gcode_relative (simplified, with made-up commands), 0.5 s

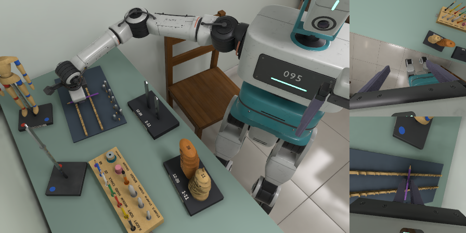R 329 -732 39, -22 -34 -91, -50 -76 41, 16. L 349 128 417, 0 0 -100, 0 -100 0, 128. Base. Camera 761 -12 884, -52 -31 -80, -51 86 0

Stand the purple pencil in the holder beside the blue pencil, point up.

T1 G91 G1 X-1.9 Y-2.8 Z-9.0 A0.0 B0.0 C0.0 S0.0
